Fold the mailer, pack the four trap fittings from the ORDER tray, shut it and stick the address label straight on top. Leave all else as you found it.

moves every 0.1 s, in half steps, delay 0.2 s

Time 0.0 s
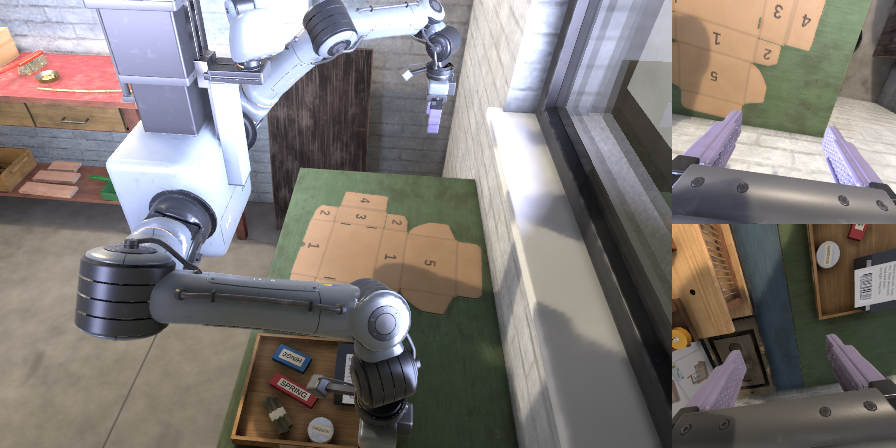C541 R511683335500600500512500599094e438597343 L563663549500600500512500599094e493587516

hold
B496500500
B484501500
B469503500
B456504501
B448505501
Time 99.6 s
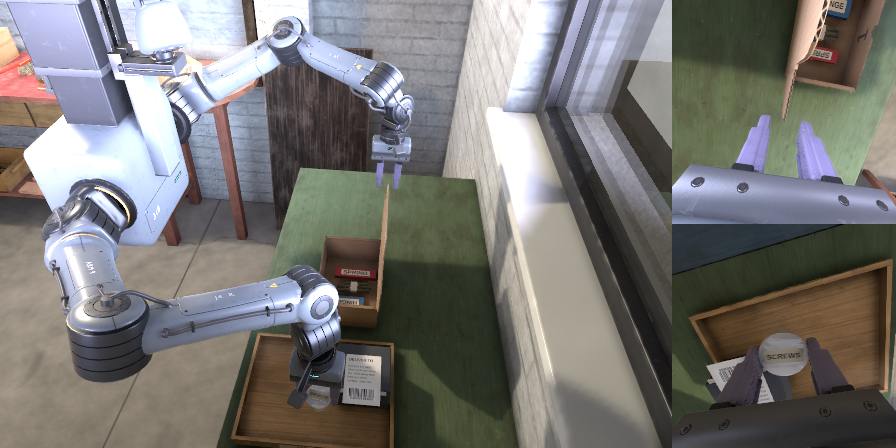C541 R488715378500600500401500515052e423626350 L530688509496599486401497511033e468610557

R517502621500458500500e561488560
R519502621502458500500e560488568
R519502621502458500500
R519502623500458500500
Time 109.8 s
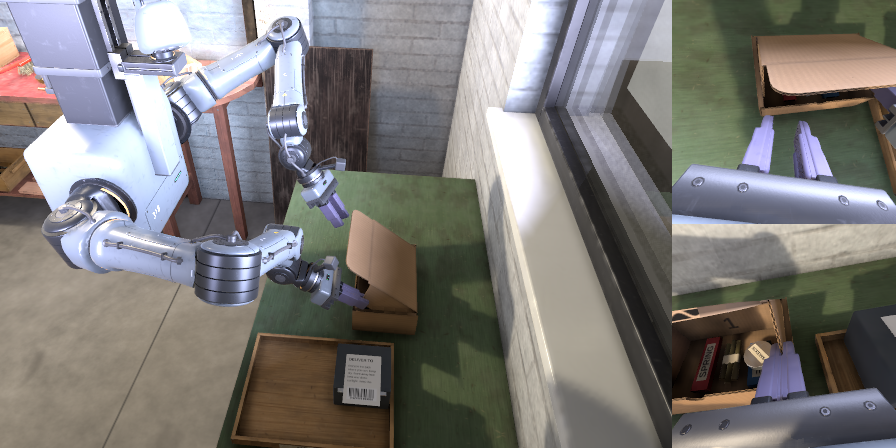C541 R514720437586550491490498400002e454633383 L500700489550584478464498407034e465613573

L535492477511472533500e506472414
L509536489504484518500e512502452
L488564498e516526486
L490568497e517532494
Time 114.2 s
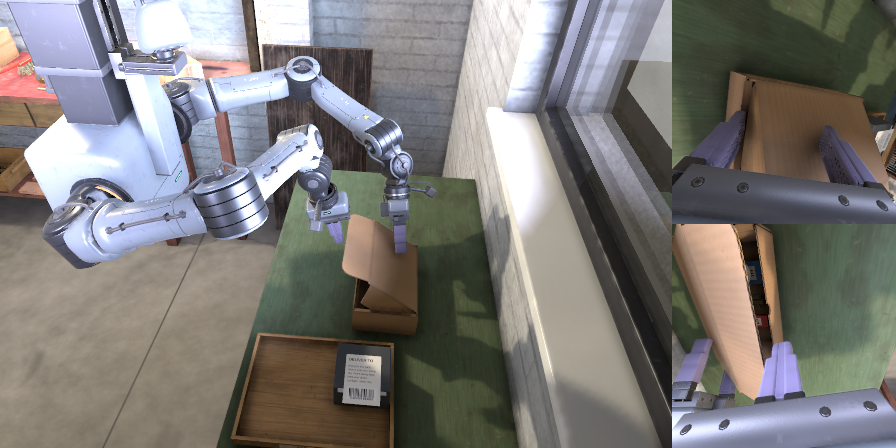C541 R499700473523597507403522508000e455614402 L539718481508586449491449414086e475638562

hold
R496500501
hold
R494502501
R492502501
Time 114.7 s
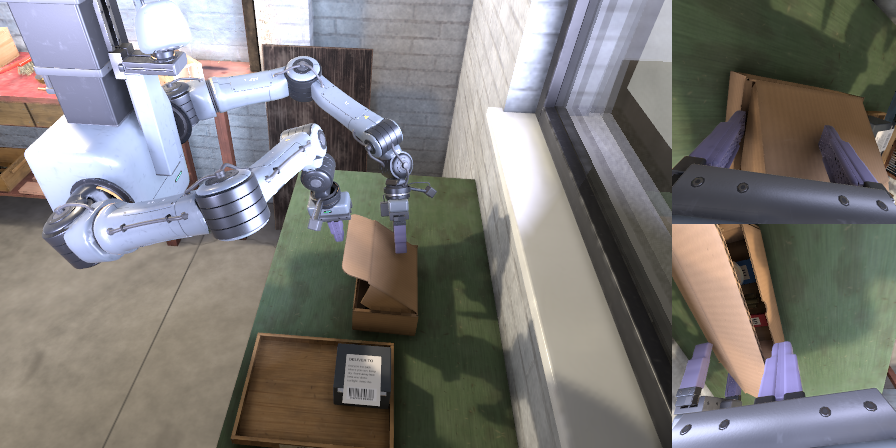C541 R499700473522597508403521513000e455615402 L539718481508586449491449414086e475638562

hold
hold
R516510500500502500500
R532518500500504500500
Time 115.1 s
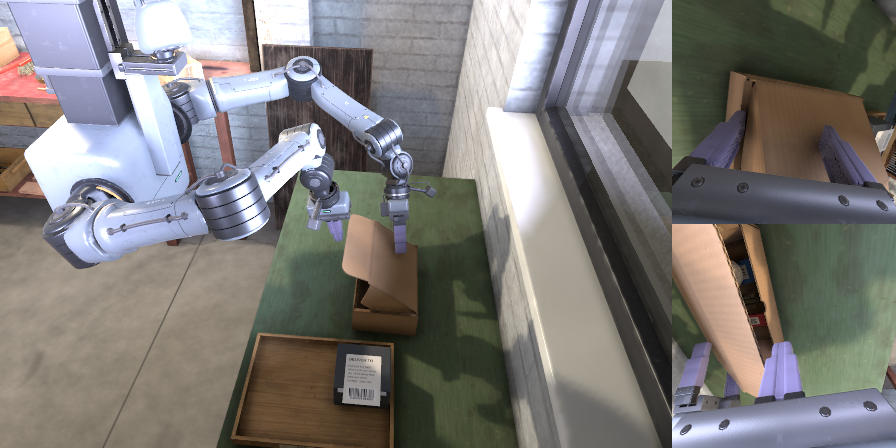C541 R498700474522597508403521513000e455615402 L539718481508586449491449414087e475638562

R522532501
R508546501
R510556499
R514556498
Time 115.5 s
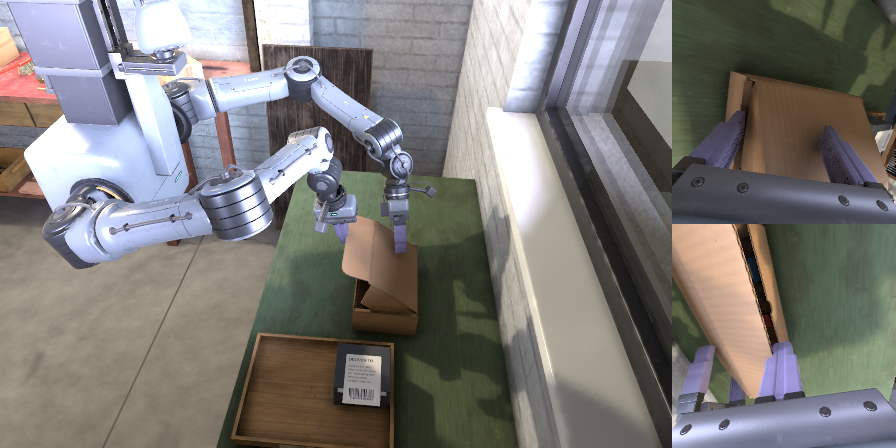C541 R502704473521597508403520514000e457617404 L539718481508585449491449414087e475638562

R522552497
R528548496
R530538498
R532528498e507514519
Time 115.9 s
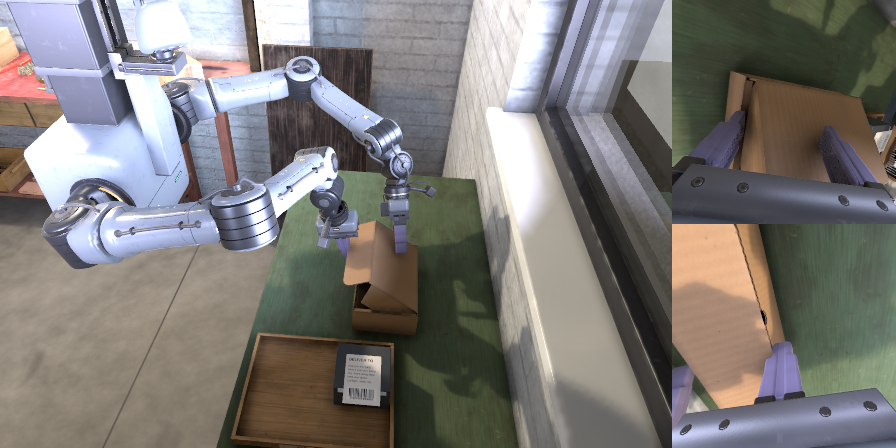C541 R504715473521597508403520514000e459624405 L539718481508585448492449414087e475638562

R528520498 L488534502508506499500
R524514497 L488536500516508500500
R514506498 L487542496528506498500
R504498499 L485548494536504495500
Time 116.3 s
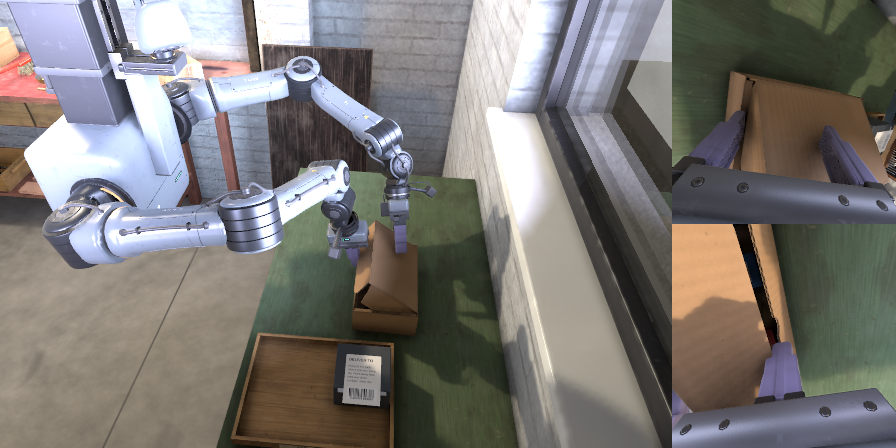C541 R510722472521597507403520514000e461628407 L539718481508586450491450414087e475637561

R496494503 L479550493538506497500
R490496501 L475552497538506499500
R486496502 L477550497534504499500
R486498500 L477546497526502500500
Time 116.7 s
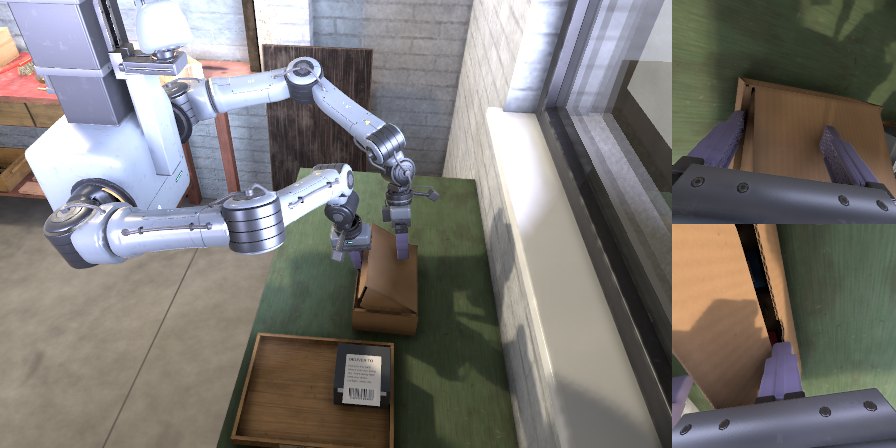C541 R511724472521597507403520514000e461630408 L540720480510594466490467406088e476634550

R490498499 L480542499516502502500
hold
hold
hold
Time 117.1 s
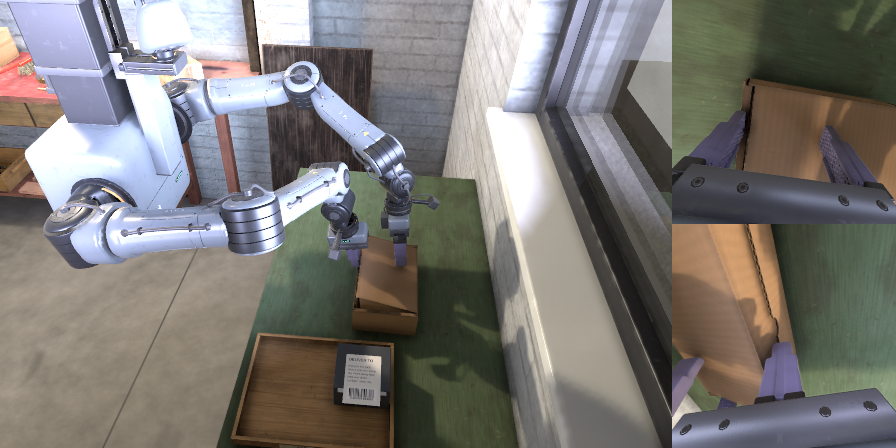C541 R510723473522597508403521514000e461629407 L540722480512598483487484402087e476632539

hold
R492502499
R492504499
hold
R492506499
R492504499
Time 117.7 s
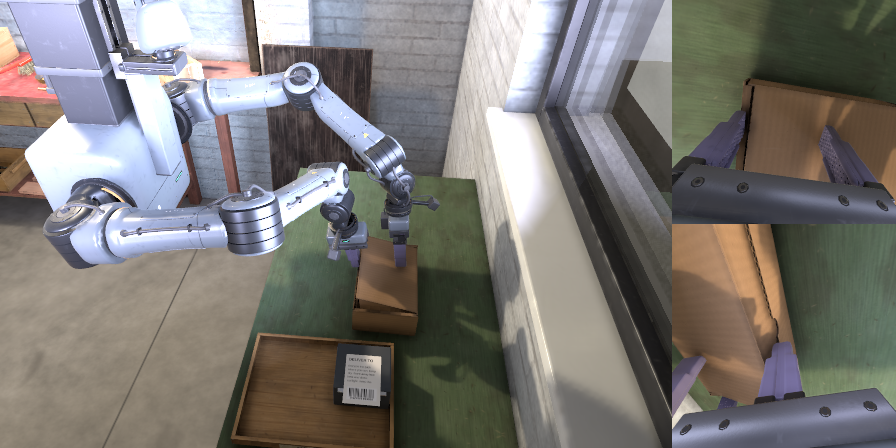C541 R509723473522597508403521514000e461629407 L539722480512598484487485402087e476632538

hold
R489498495
R465476479 L480538499506498503500
R444454457 L482538498512498502500
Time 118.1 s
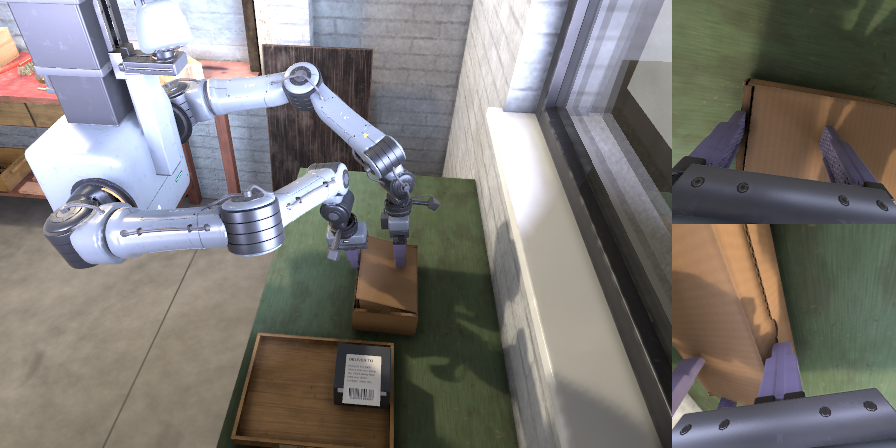C541 R509723473522597508403521514000e461629407 L539722480512598484487485402087e476632538

R450454430e469458423 L490524499510498503500
R466464414 L498504500504498501493
R479472404 L498474502502498500500
R486474401500500502520 L492446503503498495460
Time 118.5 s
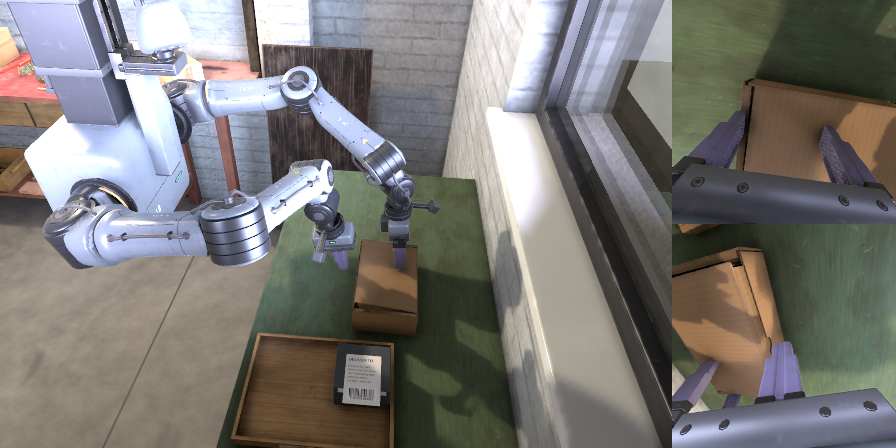C541 R500714461523597508403521514000e456623395 L539723479512599491487492401087e476631533

R490476398 L471448496503498494460
R490478398500496498540e442490415 L444470488503498494460
R492484398506472487500e419504394 L427486484505500495460e491466525
R498488397515448476540e389528372 L429496482505500495471e492474513
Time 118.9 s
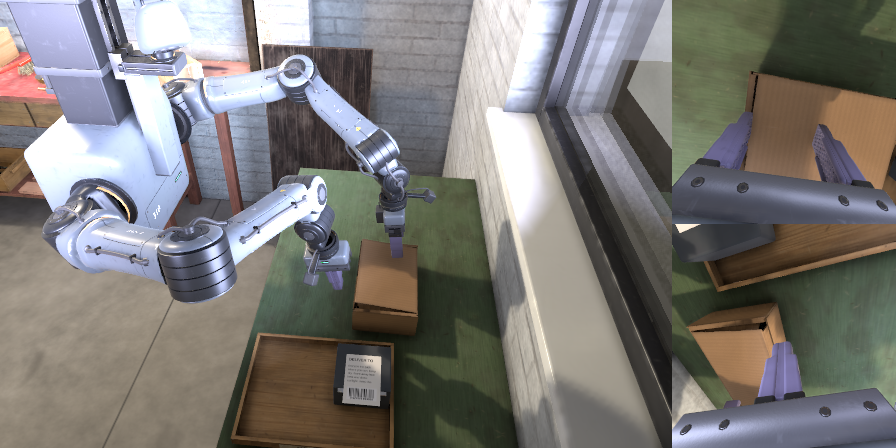C541 R497708439522597508403521514004e446620375 L535714479515599493487495401064e475625535

R502494395518438471534e372548376 L445524485505500493500
R506498396518436469500e375554402 L464548491505500495500
R508502398518434469500 L483548496
R510502396518434467500 L496538499
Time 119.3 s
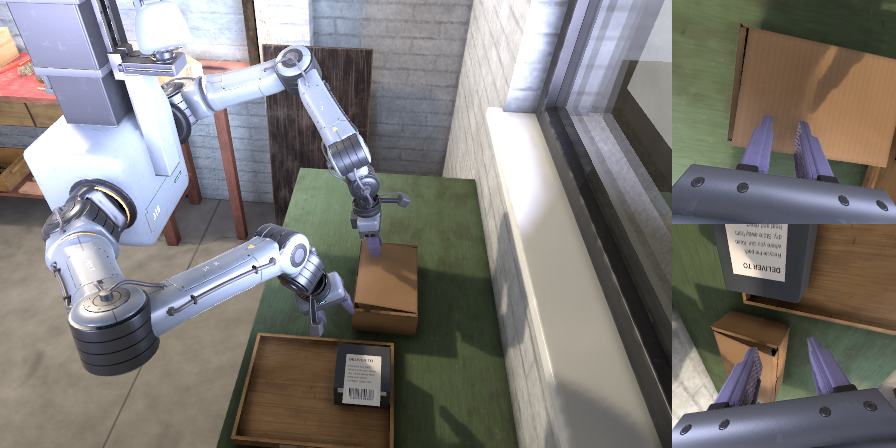C541 R497706416532590529409538481060e424625350 L521716476520598497487499401028e474621539

R512500395520436467500 L500532500
R510502396520436469500 L500528502
R512506397518434469500 L502518500500500498500
R517516407518436469500
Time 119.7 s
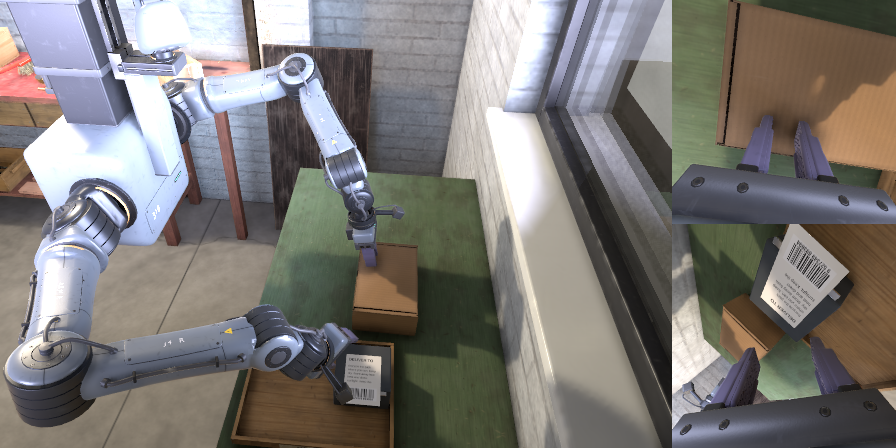C541 R499706393531576558439562450060e404635339 L520724475520598497487500401028e475625538

R529536435518440469500 L500506500500500500500
R539558462516444472500
R530548484511460480500
R514522496
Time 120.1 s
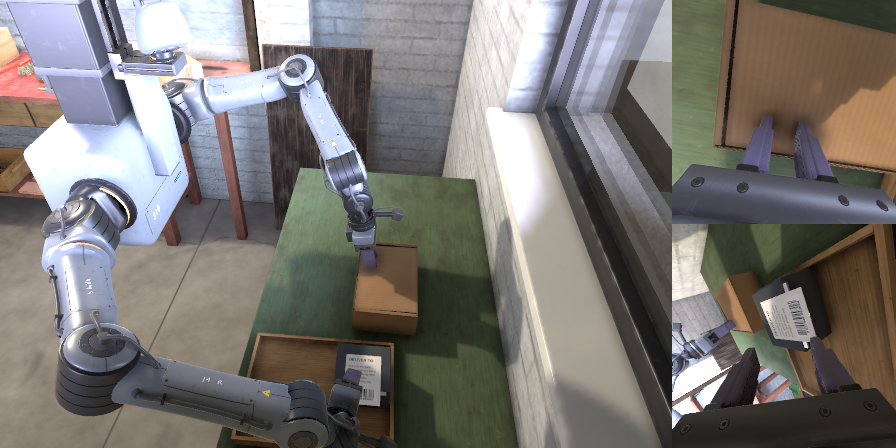C541 R504712375514561578482579441060e416637344 L520724475521598498487500401028e475626537

hold
R498502500500500500500
hold
hold
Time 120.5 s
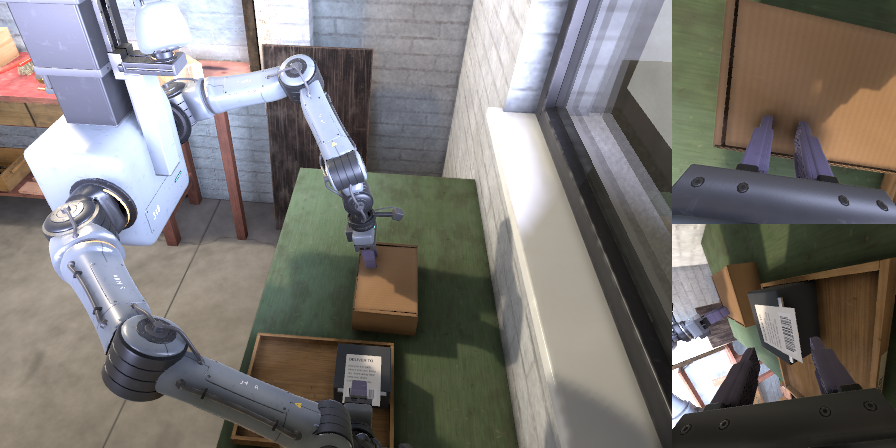C541 R507716374508557582495582443060e429642351 L520724475521598498487500401028e475626537

R503506510
R506514525500500500460
R506520531500500500460
R506518525500500500460
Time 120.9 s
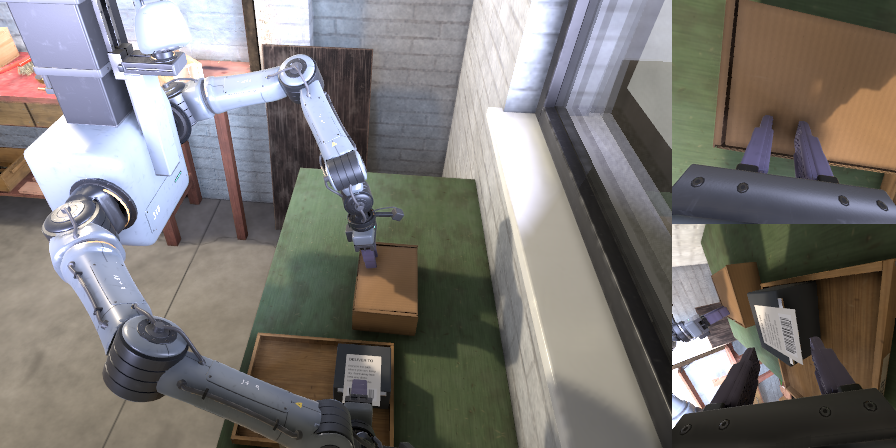C541 R507717375507557582495582443060e429643351 L520724475521598498487500401028e475626537

R504510516
R503504506500500500463
hold
R498500500500500500475
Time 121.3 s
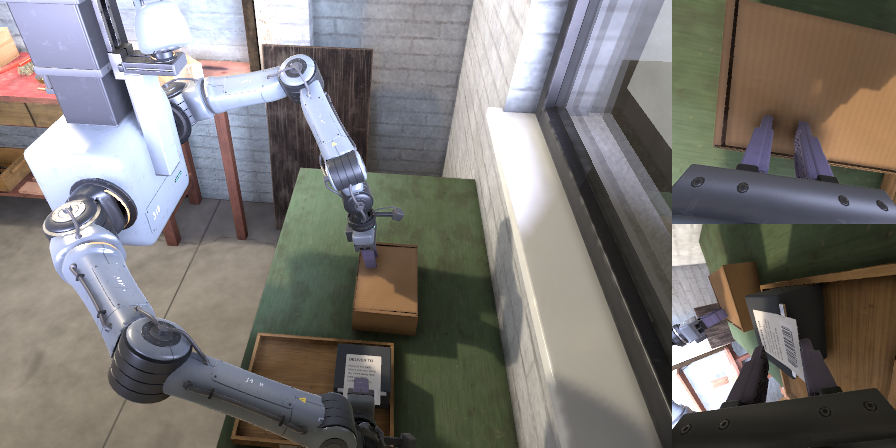C541 R509720380507557582495582443032e430645351 L520724475521598497487500401028e475626537

hold
hold
hold
hold
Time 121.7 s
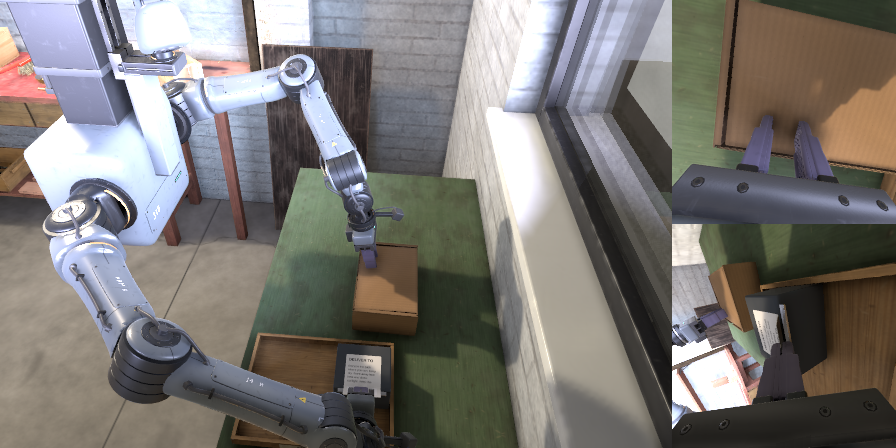C541 R508720380507557582495582443000e430645351 L520724475521598497487500401028e475626537

R500492500 L502488502497500496500
R500480502 L505462503495500491500
R501460506 L514448514492500485500
R502444512 L526454531490500485500
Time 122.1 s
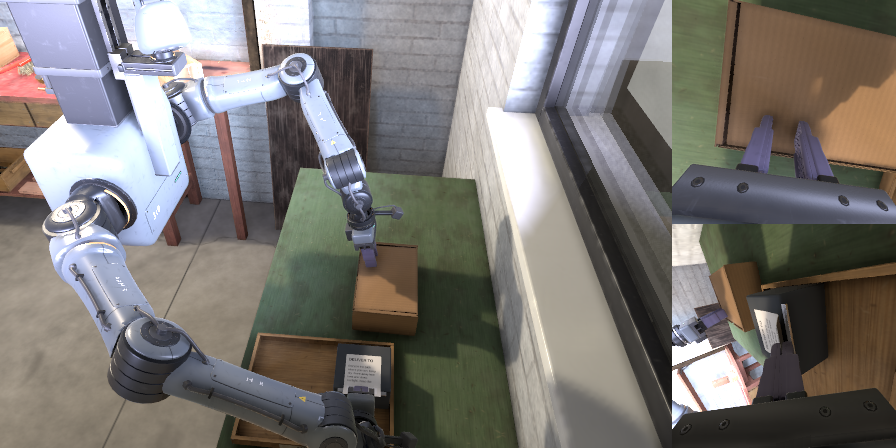C541 R508719381507557582495582443000e429644351 L520722476523597496487499401028e475626538

R506434527 L534470542490500485500
R513428549500502500500 L541482549492500485500
R510446545 L531492538494500489500
R505476520 L512498516
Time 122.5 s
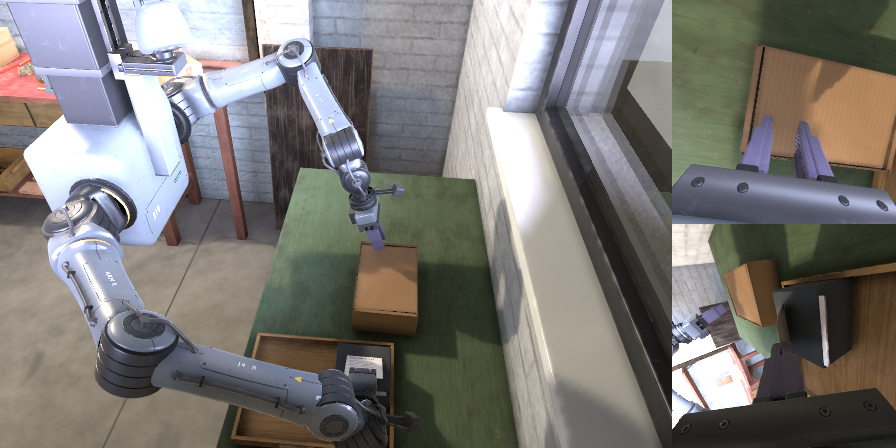C541 R510706385508557582495582443000e427638350 L526714483534594489487494401028e473621550

R500496502
L500500500
hold
hold
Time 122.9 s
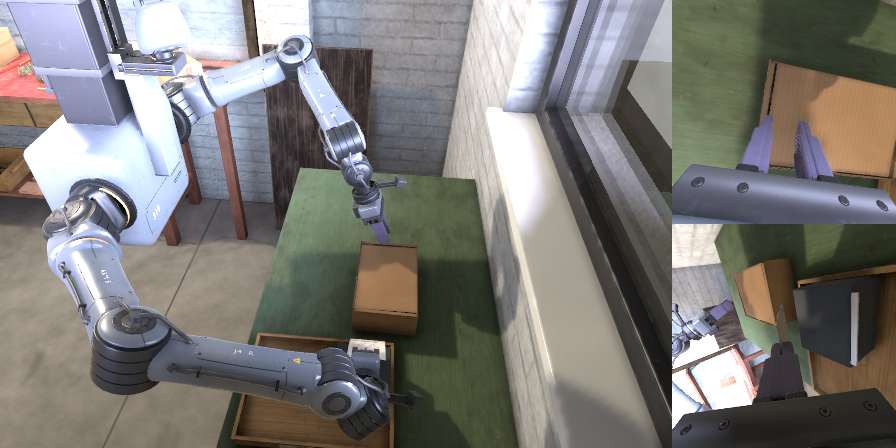C541 R511701390508557582494582443000e426635350 L529713486537592488487492401028e473621556

hold
R504500501
R506498501
hold
